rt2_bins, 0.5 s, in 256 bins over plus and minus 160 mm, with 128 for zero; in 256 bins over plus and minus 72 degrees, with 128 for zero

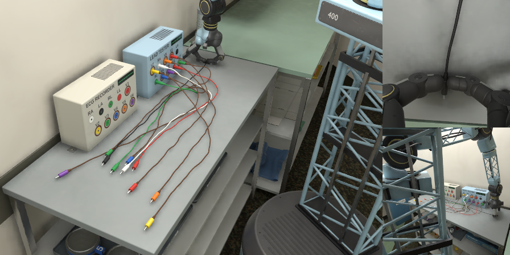R 166 -702 3, -4 -12 -99, 71 -70 6, 3, tips 0 -15 156, 30 116 164, 0 11 159, -30 107 170. Base. Camera 1052 678 790, -42 -70 -57, -87 49 4

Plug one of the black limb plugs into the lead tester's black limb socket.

0 128 127 143 128 128 128 255 128 130 126 128 121 132 128 126 125 128 127 129 128 128 128
